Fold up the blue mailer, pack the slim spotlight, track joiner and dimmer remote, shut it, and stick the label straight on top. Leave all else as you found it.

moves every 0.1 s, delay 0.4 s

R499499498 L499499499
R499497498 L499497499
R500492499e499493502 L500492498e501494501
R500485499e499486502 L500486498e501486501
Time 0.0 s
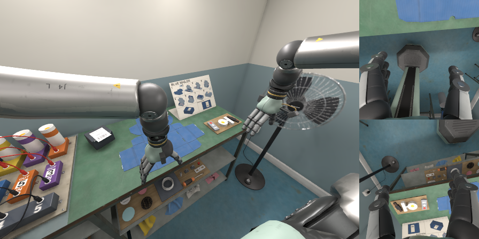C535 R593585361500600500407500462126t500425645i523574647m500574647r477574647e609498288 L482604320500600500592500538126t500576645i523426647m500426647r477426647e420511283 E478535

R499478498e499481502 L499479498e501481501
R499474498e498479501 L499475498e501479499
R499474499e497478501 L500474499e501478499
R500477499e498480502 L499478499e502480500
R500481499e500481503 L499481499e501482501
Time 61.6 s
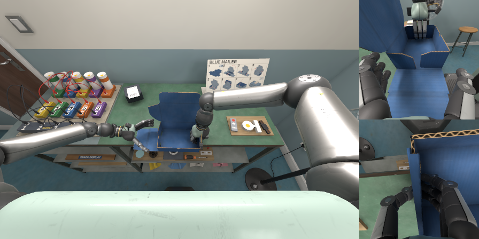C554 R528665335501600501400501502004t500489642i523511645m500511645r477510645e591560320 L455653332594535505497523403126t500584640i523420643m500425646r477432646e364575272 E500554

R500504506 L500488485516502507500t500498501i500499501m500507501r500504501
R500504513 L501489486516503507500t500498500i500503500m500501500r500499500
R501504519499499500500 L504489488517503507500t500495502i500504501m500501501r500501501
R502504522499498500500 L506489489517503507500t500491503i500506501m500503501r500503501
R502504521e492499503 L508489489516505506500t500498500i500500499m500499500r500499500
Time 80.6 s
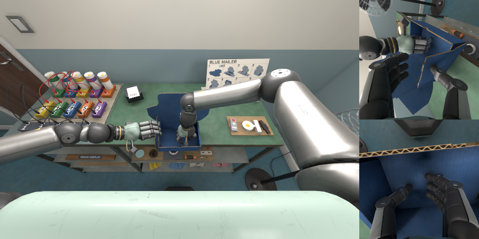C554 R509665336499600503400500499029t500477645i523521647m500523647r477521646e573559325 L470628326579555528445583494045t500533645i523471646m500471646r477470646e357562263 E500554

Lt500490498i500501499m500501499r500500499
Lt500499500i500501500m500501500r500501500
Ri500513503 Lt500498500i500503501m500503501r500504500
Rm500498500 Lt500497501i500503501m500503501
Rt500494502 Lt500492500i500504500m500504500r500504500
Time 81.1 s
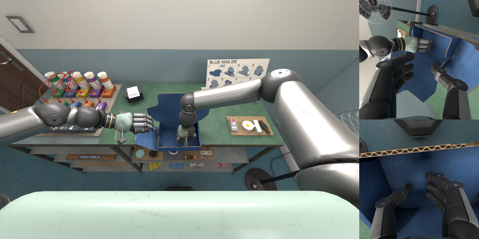C554 R509665336499600503400500499029t500476645i523522647m500523647r477521646e573559325 L462619327579559520441581493034t500531645i523480646m500479646r477479646e356557259 E500554

Rm500497500 Lt500489500i500503500
L501501500t500495500r500501500
Rm500497499 Lt500490496i500507498m500507498r500506498
Rt500495501m500496499 Lt500499500i500501500m500501500r500501500
Lt500497501
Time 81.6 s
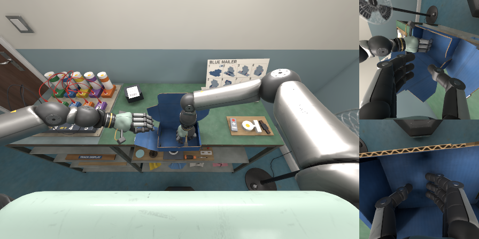C554 R509665336500600503400500499028t500477645i523522647m500523647r477521646e573559325 L463619327579559520442581493025t500526645i523484647m500483647r477483646e356557260 E500554

Ri500512503m500499500 Lt500499502i500497501
Rm500501500 L493504502500502502500t500498500i500501500m500501500r500501500
Rt500495502i500511504 L478512506500504505500t500489496i500505498m500506498r500506498
L466518510501505507500t500499500i500499500m500499500r500499500
Rt500496502 L461521511501506508500r500498501
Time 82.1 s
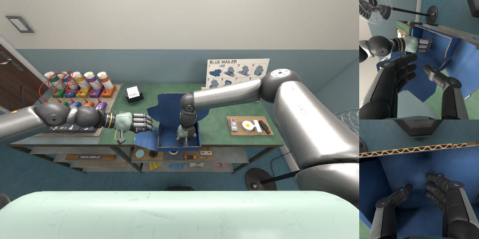C554 R509665336500600503400500500025t500477645i523522646m500520646r477521646e573559325 L462620327579559520442581493015t500519644i523487646m500486646r477486646e356557259 E500554

L462521511501506508500
Ri500511504 L463521511501506509500
Ri500510504 L464524509501505506500
L467528507501504501500
L472534505500503496500
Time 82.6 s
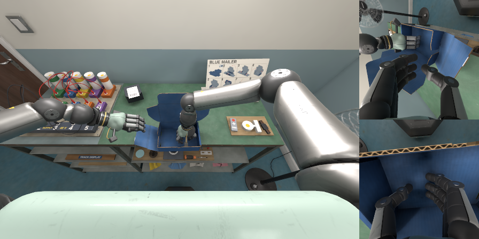C554 R509665336500600503400500500026t500477645i523522646m500521646r477521646e573559325 L447628331573566514433574499011t500515644i523486646m500486646r477486646e356557260 E500554

L479539503500502491500
L487543501500501490500e506513513
Rt500497501 L495546500500501493500
L511535501501501496500
Ri500510503 L531515499
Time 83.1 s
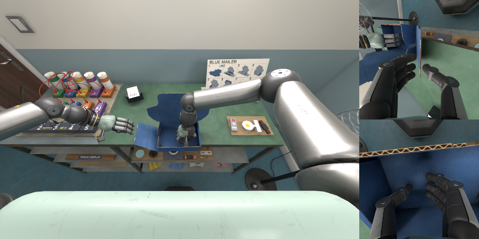C554 R509665336499600503400500500026t500477645i523522647m500521646r477521646e573559325 L428646335575566509434575506013t500516645i523485646m500485646r477485647e357561263 E500554

L539494500500499499500t500504500i500496500m500496500r500496500
L536479500500499499500t500508500i500492500m500493500r500492500
Ri500509503 L531474501500500499500t500509500i500491500m500492500r500491500
Rt500497501 L530475500500500498500
L533479501500500499500r500495500
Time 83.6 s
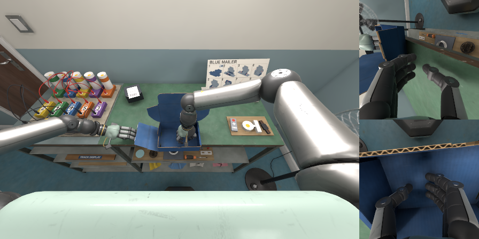C554 R509665336499600503400499500026t500477645i523522647m500521646r477521646e574559325 L437659335580559508440580507015t500517645i523485646m500484646r477485647e361568270 E500554

Rt500498501 L537483501500500501500i500499500
Ri500508504 L538489500500500506500r500497500
L536495500500499512500
L529500500500498516500e512497526
L523504499500498518500
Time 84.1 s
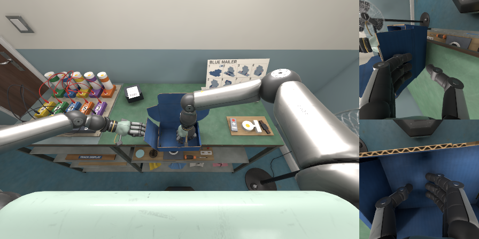C554 R509665336500600503400500500026t500477645i523522646m500521646r477521646e573559325 L454648336581558508441581507031t500526645i523476646m500477646r477476646e362567272 E500554

L517506499500498519500i500498501r500501500
L512507499500498520500
Rt500499501 L509508499499498520500i500496502
L508508499499498520500i500495502
Ri500508503 L507508500500498520500i500495502
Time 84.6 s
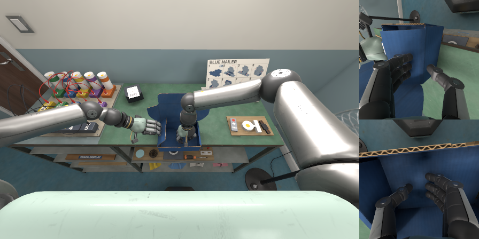C554 R509665336499600503400499500026t500477645i523521647m500521646r477521646e574559325 L467647336564576510423564505031t500526645i523479645m500477646r477475646e368566285 E500554

L505509500500498520500i500496502
L504511500498498520500i500497501
Rt500499501 L505513499497498519500e546493536
Ri500507503 L505520500497498518500e550490534
L504530500497498516500i500501500e547498527
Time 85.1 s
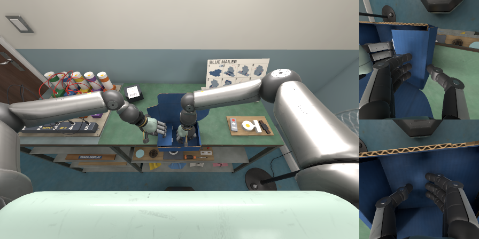C554 R509665336499600503400499500026t500477645i523522647m500521646r477521646e573559325 L471651336533594510406533501031t500526645i523475647m500477646r477476646e383564303 E500554

L502528500497499511500m500499500r500503500
Ri500506503 L499516499t500499500i500502499r500501500
L497505499t500491497i500506498m500504499r500503499
L496501499t500482494i500511497m500510498r500507498
Ri500505503 L496501499500500501500t500476490i500514496m500514496r500512496
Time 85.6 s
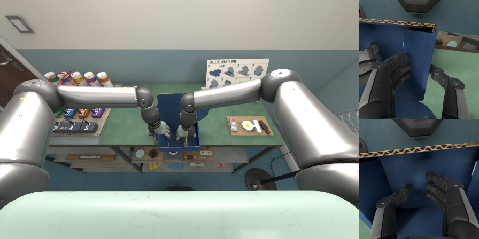C554 R508665336499600503400499500025t500478645i523522647m500521646r477521646e573559325 L472661336503600506400503498034t500528645i523473647m500476646r477476646e405563318 E500554

L497500500t500480493r500511497
L498499500t500481493i500511497m500512497r500511497
Rt500498500 L497499500i500511497r500511497
L497499500i500512497m500512497r500512497
Ri500505502 Lt500483493m500512496
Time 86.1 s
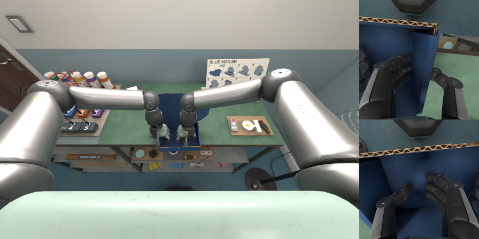C554 R509665336499600503400499500025t500477645i523522647m500521646r477521646e573559325 L470664335500600505400500498021t500519643i523480645m500480645r477481645e405563318 E500554

Lt500484493i500511497m500512496r500511497
hold
Rt500499501i500505503 Lt500484493m500510497r500509497
Lt500484493i500507498r500508498
Lt500484493
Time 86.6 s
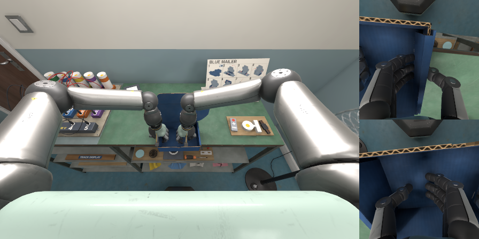C554 R508665336499600503400499500026t500477645i523522647m500521646r477521646e573559325 L469664335500600505400500498012t500514642i523485645m500485645r477485644e404563317 E500554

Ri500505503 Li500507498m500507498r500507498
Lt500484493i500508498m500508498
Rt500500501 Lr500508498
Lt500483492i500508497
Ri500504503 Li500509497m500508497
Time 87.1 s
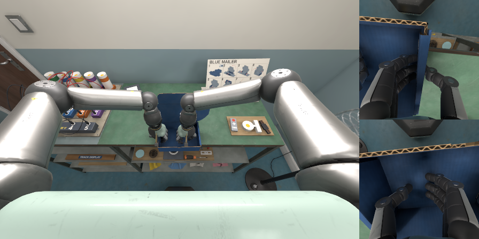C554 R509665336499600503400499500026t500477645i523521646m500521646r477521646e573559325 L469664335500600505400500498004t500512643i523490645m500490645r477490644e404563317 E500554

Lt500482492m500509497r500508497
L502501500
L502504500
L502508500
L502511500i500510496
L502514500t500481490i500508497m500508497r500508497
L502517500
Rt500501500 L502518499
Ri500504502
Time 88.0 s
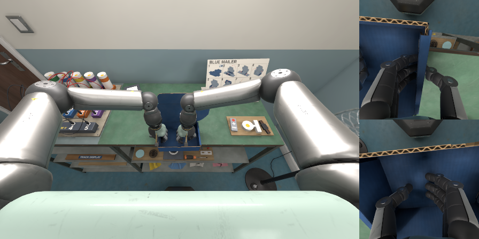C554 R509665336499600503400499500026t500477645i523521647m500521646r477521646e573559326 L469665336500600505400500498003t500512643i523490645m500490645r477490645e404564318 E500554

hold
L502512499
hold
hold
R508488498t500496500i500507502m500504500r500504500 L502508499
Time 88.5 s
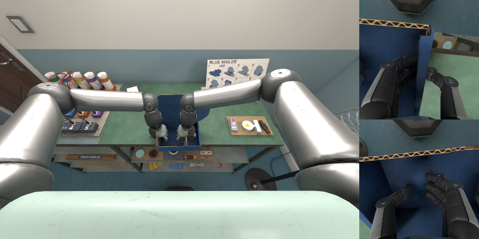C554 R509665337499600503400499500025t500477645i523522647m500521646r477521646e573559326 L469667337500600506400500497003t500512642i523491644m500491645r477491645e404565318 E500554

R513466497t500492500i500512502m500508500r500507500 L502505499
R514450498t500489500i500510499m500510500r500510500 L502502498
R515449497t500488500i500508498m500511500r500511500e514455496 L502499499
R519454500500502499500t500488500i500508498m500512500r500512500e515457494 L501499504
R523463504500506499500t500488500i500509499m500512500r500512500e518464491 L501499510
R525478509499512500500t500488500i500510500m500512500r500512500e519474490 L501500517
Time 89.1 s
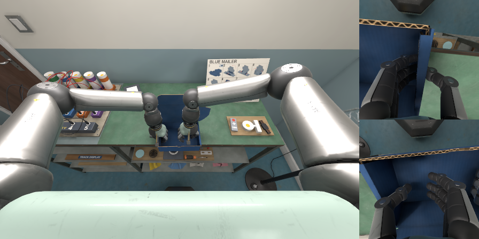C554 R513650334500600504400500500041t500470645i523532648m500529646r477529647e579552323 L469666335500600505400500498004t500512642i523490645m500490645r477490645e404565316 E500554

R527489513499517501500t500488500i500511500m500512500r500512500e520486490 L501500522500501500500
R529497515499519500500t500487500i500512500m500512500r500512500 L501500524t500482491r500510496
R531500517500519500500t500488500i500511500m500511500r500510500 L501499526
R531501517500519500500i500507500m500507500r500507500 L501500525e512496505
R531501517500519500500 L501500523500501500500
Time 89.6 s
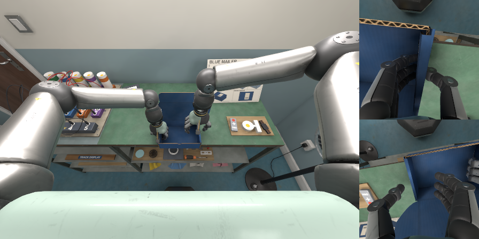C554 R526636339500600503402499520075t500453645i523546647m500546647r477546647e589534319 L469666344500600505400500499004t500511642i523490645m500490645r477489645e406564318 E500554

R531501517500519500500 L500500520
R531501517500519500500 L500500515t500486494i500507497m500507497r500508497
R531501515500519500500 L500500508t500495498i500502499m500503499r500503499
R532502513500519500500 Lt500501500i500499500m500499500r500499500
R533502511500519500500
